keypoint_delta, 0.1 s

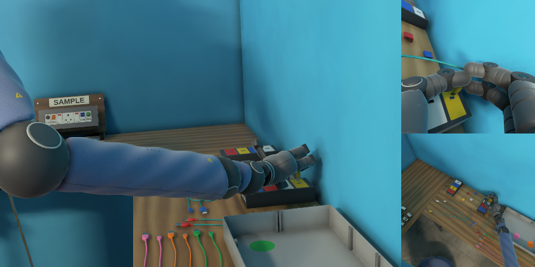R 227 434 1356, 56 16 81, 72 -57 -39, 0, tips 0 -7 159, 15 3 161, -15 5 160. Base. Camera 537, -2 24 97, 100 6 0

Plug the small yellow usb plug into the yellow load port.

R508501498490503504491503505t500509494i500493496m500492495 B500500500
